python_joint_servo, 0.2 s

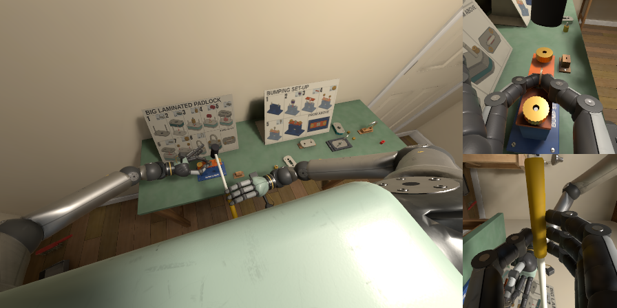R joints 29 65 -86 112 -9 47 20, 274 -64 1026, -11 99 1, -10 -2 99, 12, tips 0 -16 145, 23 14 146, 0 13 147, -23 13 147. L joints 44 43 -84 89 -18 28 126, 483 -2 952, 6 -95 -31, -100 -6 -3, 0, tips 0 9 144, 23 -89 140, 0 -6 146, -23 -89 140. Torso joints 889. Base. Head -16 58. Camera 120 -20 1600, 50 -15 -85, -28 -96 0
right.servo_j([0.505, 1.131, -1.501, 1.954, -0.162, 0.812, 0.351])
right.gripper.move(0.012)
right.move_thumb(0.000, -0.016, 0.145)
right.move_index(0.023, 0.014, 0.146)
right.move_middle(0.000, 0.013, 0.147)
right.move_ring(-0.023, 0.013, 0.147)
left.servo_j([0.771, 0.753, -1.459, 1.545, -0.307, 0.497, 2.197])
left.gripper.move(0.000)
left.move_thumb(0.000, 0.009, 0.144)
left.move_index(0.023, -0.089, 0.140)
left.move_middle(0.000, -0.006, 0.146)
left.move_ring(-0.023, -0.089, 0.140)
torso.move(0.889)
base.move(0.000, 0.000, 0.000)
head.move(-0.286, 1.021)

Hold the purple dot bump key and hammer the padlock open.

right.servo_j([0.504, 1.200, -1.496, 1.929, -0.178, 0.902, 0.333])
right.gripper.move(0.000)
right.move_thumb(0.000, 0.007, 0.135)
right.move_index(0.023, 0.002, 0.142)
right.move_middle(0.000, 0.000, 0.142)
right.move_ring(-0.023, 0.002, 0.143)
left.servo_j([0.771, 0.755, -1.459, 1.546, -0.307, 0.498, 2.197])
left.move_thumb(0.000, 0.004, 0.142)
left.move_index(0.023, -0.090, 0.140)
left.move_middle(0.000, 0.003, 0.142)
head.move(-0.284, 1.019)
